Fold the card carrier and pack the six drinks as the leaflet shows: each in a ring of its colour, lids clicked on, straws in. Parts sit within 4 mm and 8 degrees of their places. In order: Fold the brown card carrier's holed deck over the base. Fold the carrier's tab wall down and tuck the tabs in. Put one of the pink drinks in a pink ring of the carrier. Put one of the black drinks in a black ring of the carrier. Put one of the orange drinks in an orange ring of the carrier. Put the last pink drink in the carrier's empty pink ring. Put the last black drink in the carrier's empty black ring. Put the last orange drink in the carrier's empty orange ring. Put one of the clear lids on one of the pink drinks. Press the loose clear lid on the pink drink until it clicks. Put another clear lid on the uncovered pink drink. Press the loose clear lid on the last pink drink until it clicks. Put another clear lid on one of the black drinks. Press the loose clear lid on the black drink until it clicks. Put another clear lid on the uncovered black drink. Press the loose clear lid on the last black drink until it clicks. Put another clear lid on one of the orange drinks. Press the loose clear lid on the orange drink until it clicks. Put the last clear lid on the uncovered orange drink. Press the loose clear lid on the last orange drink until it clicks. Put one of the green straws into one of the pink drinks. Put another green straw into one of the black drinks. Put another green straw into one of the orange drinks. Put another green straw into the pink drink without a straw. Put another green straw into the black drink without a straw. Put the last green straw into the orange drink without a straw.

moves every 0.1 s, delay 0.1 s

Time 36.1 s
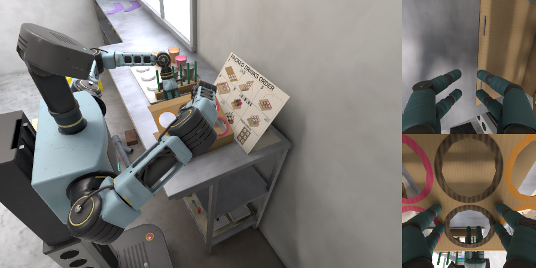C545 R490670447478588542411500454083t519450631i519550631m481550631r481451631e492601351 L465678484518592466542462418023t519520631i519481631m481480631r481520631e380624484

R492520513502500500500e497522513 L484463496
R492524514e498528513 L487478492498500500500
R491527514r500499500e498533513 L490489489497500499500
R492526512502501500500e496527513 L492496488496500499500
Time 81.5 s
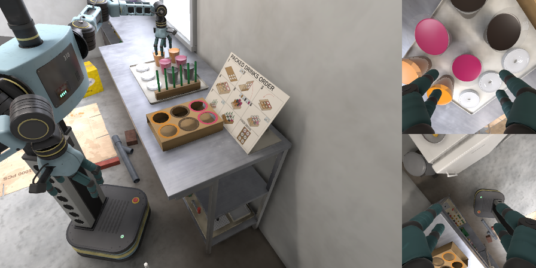C545 R419628328501600501400501505084t518450632i519550631m481550631r481450631e351603304 L444664590499600500466499406094t519555631i519445631m481445631r481555631e377597558

R486501477
R492501488500500501500
hold
hold
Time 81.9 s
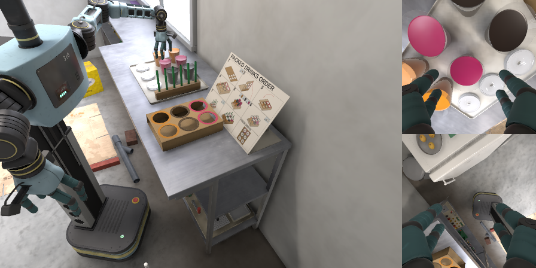C545 R415628320500600500400500505084t518450632i519550631m481550631r481450631e348606305 L444666590500600500466500406094t519555631i519445631m481445631r481555631e377598558

hold
hold
L500506501t500495500i500506500m500504500r500495500
L501513503
L501523503i500506500m500504500r500495500
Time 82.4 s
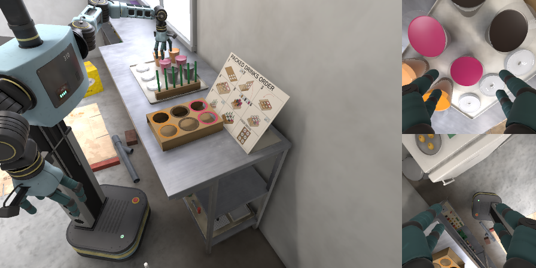C545 R415628320500600500400500505084t518450632i519550631m481550631r481450631e348606305 L445667590500600500466500406090t519553631i519447631m481446631r481553631e377598558

L500530502t500495500i500506500m500504500r500495500
L500530501t500495500i500506500m500504500r500495500
L499525500t500495500i500506500m500504500r500495500
L499515500t500495500i500506500m500504500r500495500
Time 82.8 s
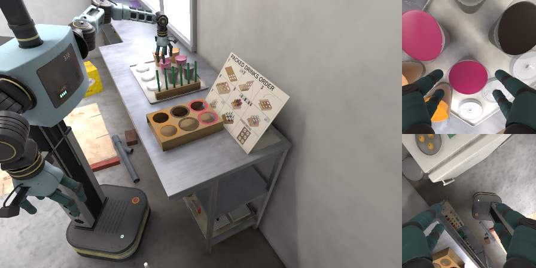C545 R415628320500600500400500505084t518450632i519550631m481550631r481450631e348606305 L445676591500600500466500406077t519547631i519454631m481451631r481547631e380599558

Lt500495500i500506500m500505500r500495500
Lt500495500i500506500r500495500
L499501499500501500500t500495500i500506500m500505500r500495500
L499500499t500495500i500501500m500505500r500495500
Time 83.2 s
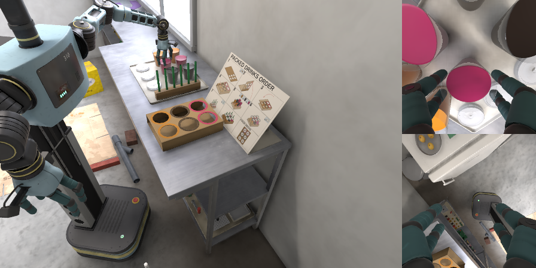C545 R415628320500600500400500505084t518450632i519550631m481550631r481450631e348606305 L445679591500600500466500406065t519541631i519460631m481455631r481542631e381599558

Lt500495500m500505500r500499500
L499499500500501500500t500501500m500505500
Lt500498500i500505500m500503500r500496500
Lt500495500i500511500m500509500r500490500
Lt500491499i500514499m500512499r500486499
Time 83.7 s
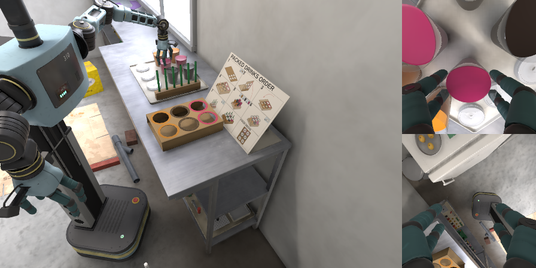C545 R415628320500600500400500505084t518450632i519550631m481550631r481450631e348606305 L445679591500600500464500407063t519539631i519460631m481459631r481541631e381599558

hold
hold
L499489499
L499476499
L500458497
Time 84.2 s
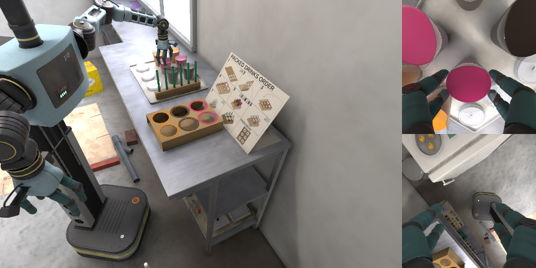C545 R415628320500600500400500505084t518450632i519550631m481550631r481450631e348606305 L445677591499600500464500407061t519538631i519461631m481460631r481540631e380599558

L501441494
R498500498 L504431487
L507428481e494497500
L512430472
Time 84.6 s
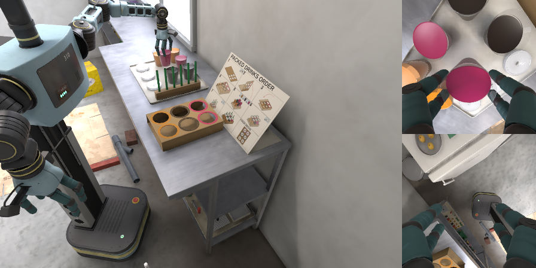C545 R415628320500600500400500505084t518450632i519550631m481550631r481450631e348606305 L447658588500600500464500407061t519538631i519461631m481460631r481540631e377597558

L517435463500499500500
L522444454
L526453446
L529464439
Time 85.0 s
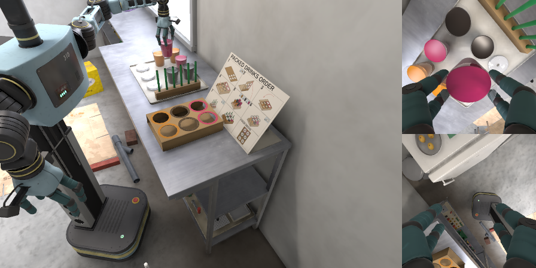C545 R415628320500600500400500505084t518450632i519550631m481550631r481450631e348606305 L453640576500600500465500406061t519538631i519461631m481459631r481540631e380596558

L531474434500499500500
L533483431
L533490430
L533495430
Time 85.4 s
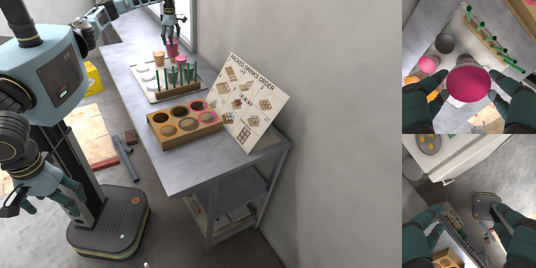C545 R415628320500600500400500505084t518450632i519550631m481550631r481450631e348606305 L464633555500600501466501406061t519538631i519461631m481459631r481540631e390597557

L533497430499499500500
L533498430
L533498430
L534499430500499499500e551505479
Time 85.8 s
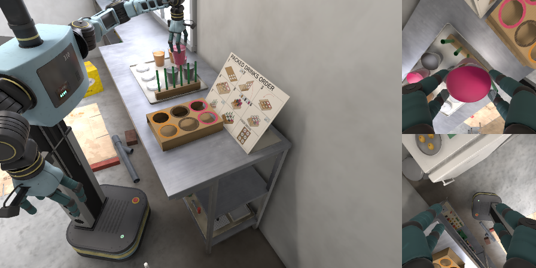C545 R415628320500600500400500505084t518450632i519550631m481550631r481450631e348606305 L474633533499600500467500406061t519538631i519461631m481459631r481540631e404600553

L534499430e552503475
L533498430499499499500
L533498430499499499500
L533498430
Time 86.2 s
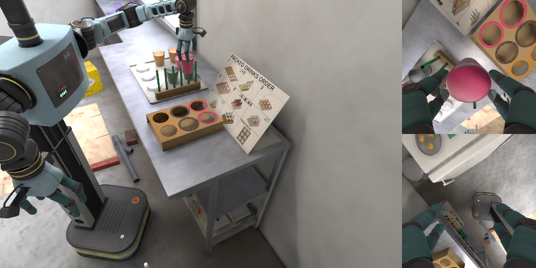C545 R415628320500600500400500505084t518450632i519550631m481550631r481450631e347606305 L486633511500600500468500405061t519538631i519461631m481459631r481540631e420601544

L533498430500499499500
L533498430
Re502499500 L533499430500499499500e541489447
L533502431e538487443
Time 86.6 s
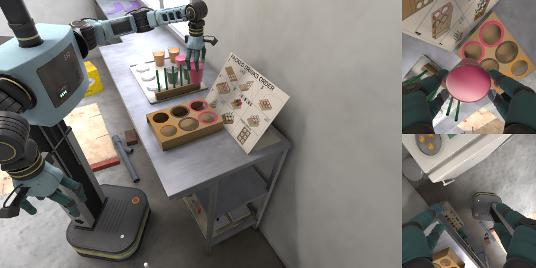C545 R415628320500600500400500505084t518450632i519550631m481550631r481450631e347606305 L496633489499600500469500405061t519538631i519461631m481459631r481540631e435601529

L532507434
L527523443500499499500
L521541456
L513556472
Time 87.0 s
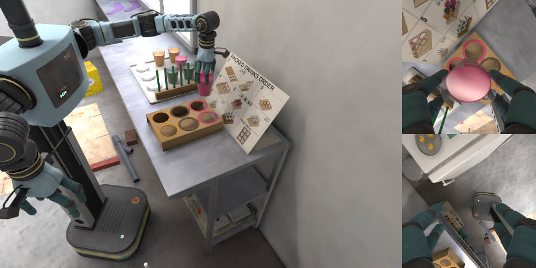C545 R415628320500600500400500505084t518450632i519550631m481550631r481450631e347606305 L506639470499600501470500405061t519538631i519461631m481459631r481540631e444599513

L507562487
L502556497
L500544502499500499500
L499527503
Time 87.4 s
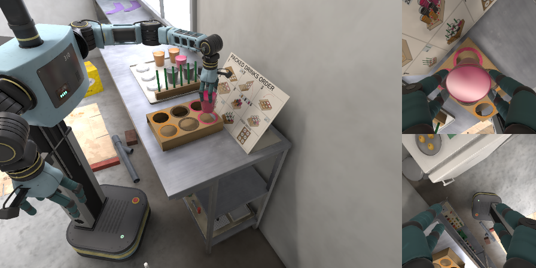C545 R415628320500600501400500505084t518450632i519550631m481550631r481450631e347606305 L508657466499600501470500405061t519538631i519461631m481459631r481540631e445606510

L498513502
hold
hold
R499499501
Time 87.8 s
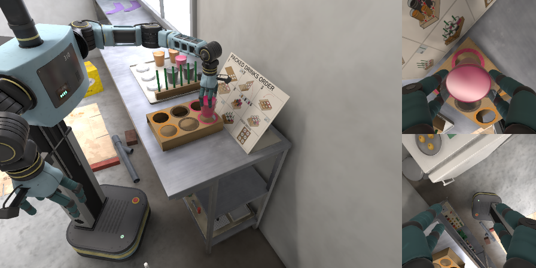C545 R415628320500600501400500505084t518450632i519550631m481550631r481450631e347606305 L508660467500600500470500405061t519538631i519461631m481459631r481540631e444608510

L499499501
L499500501
L499506501
L499514501
L499525501
L499533501
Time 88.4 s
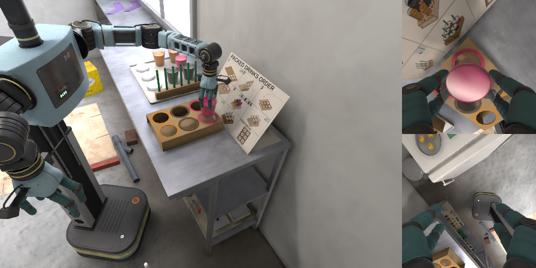C545 R415628320500600501400500505084t518450632i519550631m481550631r481450631e347606305 L508663467500600500470500405061t519538631i519461631m481459631r481540631e444610510

L499537502
L499536502
L499530501
L499522501
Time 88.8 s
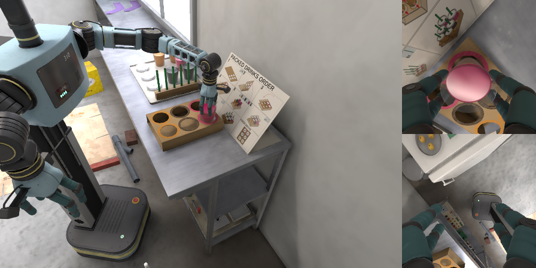C545 R415628320500600501400500505084t518450632i519550631m481550631r481450631e347606305 L508675467500600500470500405061t519538631i519461631m481459631r481540631e444614509

L498513501
hold
hold
hold
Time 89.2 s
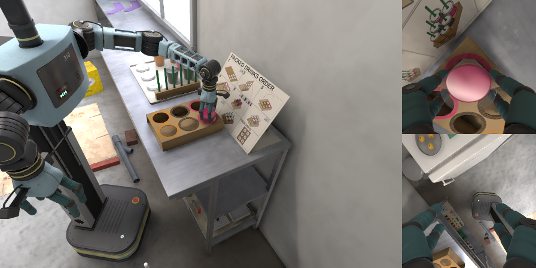C545 R415628320500600501400500505084t518450632i519550631m481550631r481450631e347606305 L508679467500600500470500405061t519538631i519461631m481459631r481540631e444616509

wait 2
L499500501t500496500i500506500m500506500r500494500
L499498501t500501500i500501500m500499500r500501500
L499490501t500502500i500498500m500498500r500502500
L499477501t500504500i500496500m500496500r500504500
L498459503t500511500i500490500m500490500r500510500
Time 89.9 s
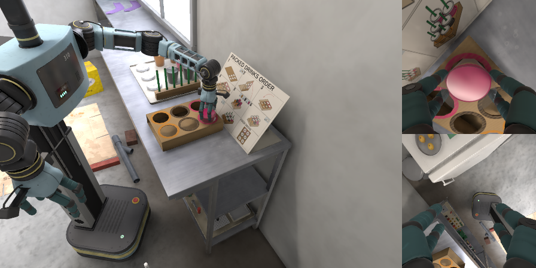C545 R415628320500600501400500505084t518450632i519550631m481550631r481450631e347606305 L508677467500600500470500405066t519540631i519459631m481457631r481542631e444615509

L495445506t500518499i500483499m500483499r500517499
L490438517500499500500t500515499m500486499r500514499
L484440529t500507500i500492500m500494500r500506500
L477451544t500500501i500499500m500501500
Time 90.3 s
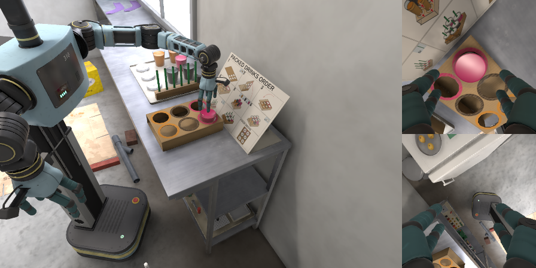C545 R415628320500600501400500505084t518450632i519550631m481550631r481450631e347606305 L506660470501600500470500405098t519557631i519444631m481443631r481557631e443608515

L471464555
L467479564500499501500m500502500r500499500
L465489568t500499500
L463496570
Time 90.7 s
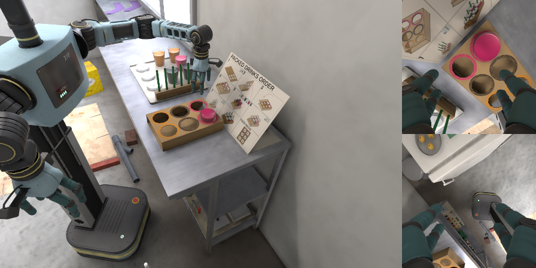C545 R415628320500600501400500505084t518450632i519550631m481550631r481450631e347606305 L497651488501600500471500404095t519555632i519445631m481445631r481555631e434605531

L463499570500499501500
L462500569
L462500569
L463500570501499501500
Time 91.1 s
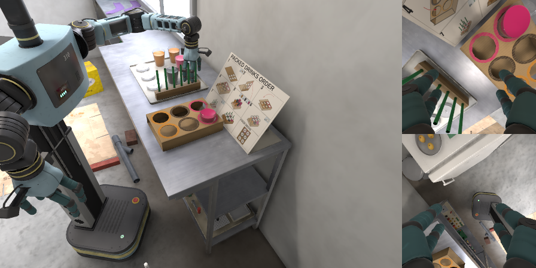C545 R415628320500600501400500505084t518450632i519550631m481550631r481450631e348606305 L486650510501600499472500404094t519555631i519445631m481445631r481555631e418604546

L463500570
L463500570
L463500569500499501500
L463500568
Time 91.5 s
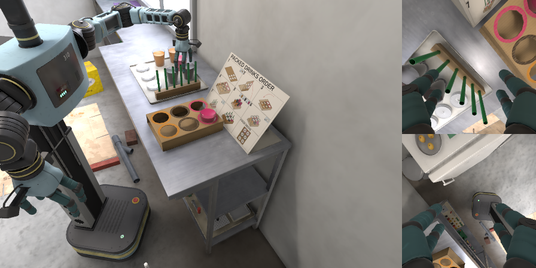C545 R415628320500600501400500505084t518450632i519550631m481550631r481450631e348606305 L475651532500600500472500404094t519555631i519445631m481445631r481555631e402601554

L463500568
L463504567501499500500
L465510565501499500500e462495506
L470525555
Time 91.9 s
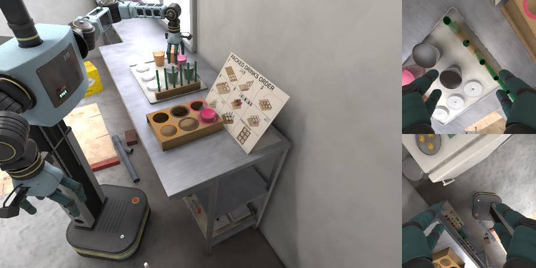C545 R415628320500600501400500505084t518450632i519550631m481550631r481450631e348606305 L464652553500600500473500404094t519555631i519445631m481445631r481555631e387598557

L477537543
L485541528
L491536515
L495524507
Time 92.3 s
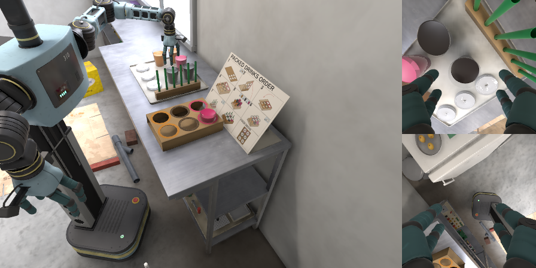C545 R415628320500600500400500505084t518450632i519550631m481550631r481450631e348606305 L458663564500600500474500404094t519555631i519445631m481445631r481555631e383598558

hold
hold
hold
L499499499500499500500
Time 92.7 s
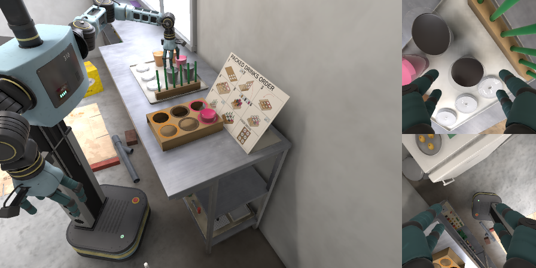C545 R415628320500600500400500505084t518450632i519550631m481550631r481450631e348606305 L458667565500600500474500404094t519555631i519445631m481445631r481555631e383598558

hold
hold
hold
L499506502t500496499i500506500m500505500r500495500
L499514503
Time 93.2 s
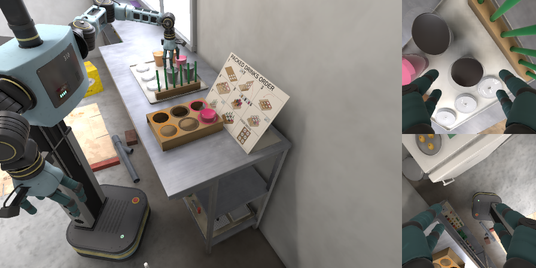C545 R415628320500600500400500505084t518450632i519550631m481550631r481450631e348606305 L458667565500600500474500403092t519554631i519446631m481446631r481554631e383598558

L498524503t500496500i500506500m500505500r500495500
L498530503t500494500i500506500m500505500r500495500
L498529501t500494500i500506500m500505500r500495500
L499524500t500495500i500506500m500505500r500495500
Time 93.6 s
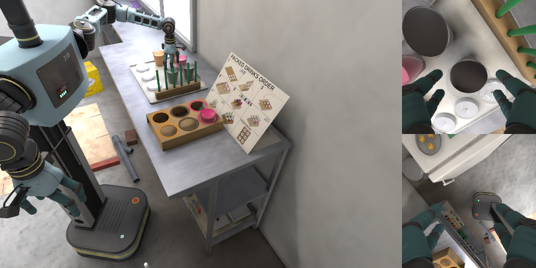C545 R415628320500600500400500505084t518450632i519550631m481550631r481450631e348606305 L458675565500600500475500403078t519547631i519453631m481452631r481548631e385599557

L499515500t500494500i500506500m500505500r500495500
L499507500500501499500t500494500i500506500m500505500r500495500
Lt500495500i500506500m500505500r500495500
L499501500500502500500t500495500i500506500m500505500r500495500
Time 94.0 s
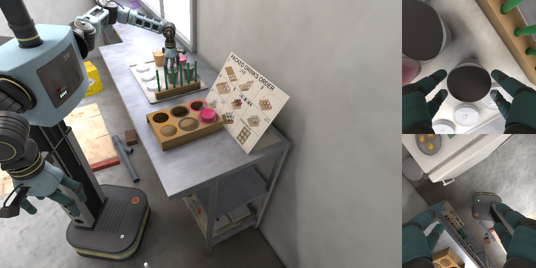C545 R415628320500600500400500505084t518450632i519550631m481550631r481450631e348606305 L458679566500600500474500403066t519541631i519459631m481457631r481543631e386599557

L499500500t500499500i500501500m500505500r500495500
Li500501500m500501500r500498500
Lt500496500i500507500m500506500r500493500
Lt500492500i500513500m500512500r500488500
Lt500491499i500514499m500513499r500487499
hold
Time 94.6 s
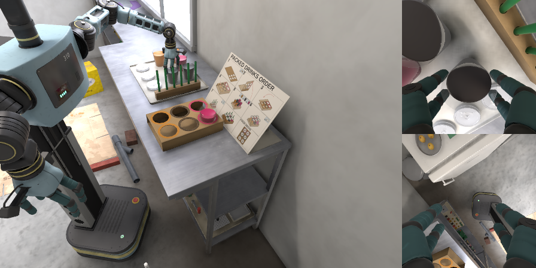C545 R415628320500600500400500505084t518450632i519550631m481550631r481450631e348606305 L458679566500600500473500404061t519539631i519461631m481460631r481541631e386599557

Li500512499r500487499
hold
L499498500
L499490500
L499478500
L499460499
L498444499
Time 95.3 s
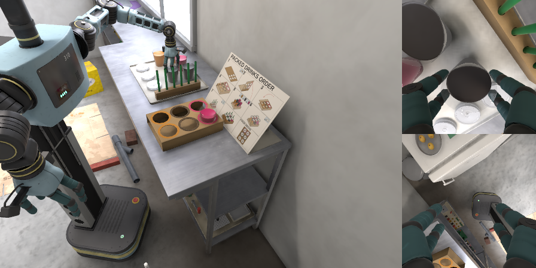C545 R415628320500600500400500505084t518450632i519550631m481550631r481450631e348606305 L458674566500600500473500404061t519539631i519461631m481460631r481541631e385598557

L499432496
L500427493
L502427485e499499500
L505431475e507503500
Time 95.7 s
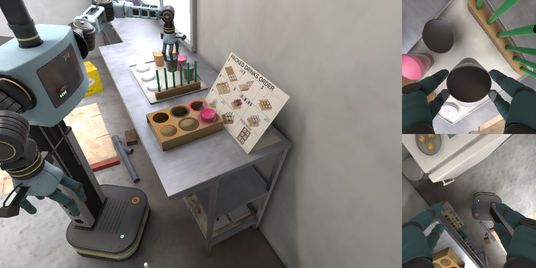C545 R415628320500600500400500505084t518450632i519550631m481550631r481450631e348606305 L459653564500600500473500404061t519539631i519461631m481460631r481541631e382597558

L508438463500501500500
L511447452
L513460441
L515471434
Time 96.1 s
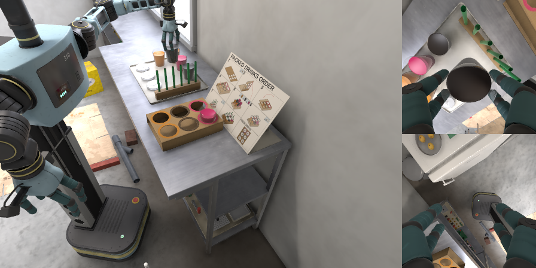C545 R415628320500600500400500505084t518450632i519550631m481550631r481450631e348606305 L462636551500600500472500404061t519539631i519461631m481460631r481541631e387598557

L516482430
L516490428
L516496427
L516498427499501500500
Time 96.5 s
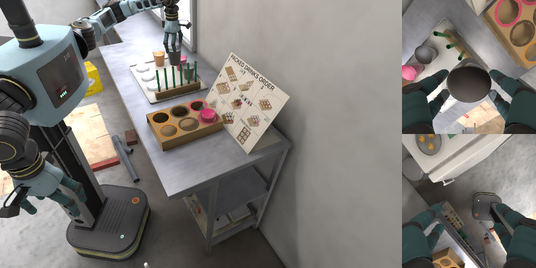C545 R415628320500600500400500505084t518450632i519550631m481550631r481450631e348606305 L467632529500600501472501404061t519539631i519461631m481460631r481541631e399599555

L516499427
L517499427e550503478
L517499426e550503474
L517499426e551501468
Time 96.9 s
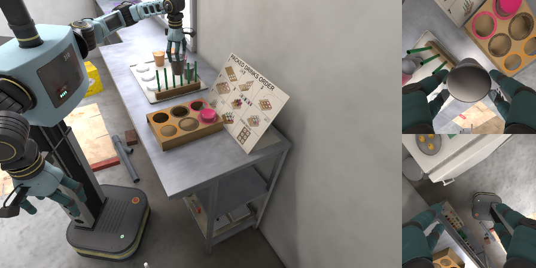C545 R415628320500600500400500505084t518450632i519550631m481550631r481450631e348606305 L473632506500600500471500404061t519539631i519461631m481460631r481541631e414601548

L516498427500501500500e550501463
Re502499500 L516498427e547496460
L517498427e544492456
Re501498500 L517500427499501499500e540487454
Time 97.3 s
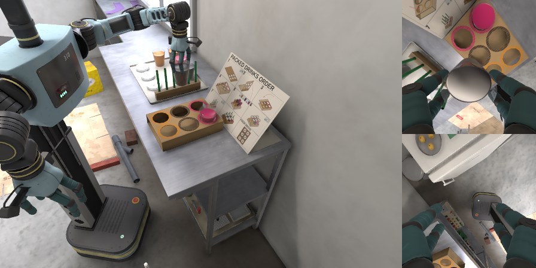C545 R415628320500600500400500506084t518450632i519550631m481550631r481450631e348606305 L479632483499600501471500404061t519539631i519461631m481460631r481541631e430600536

L516505429e536487452
L515513433e530492454
L512530446
L509546460
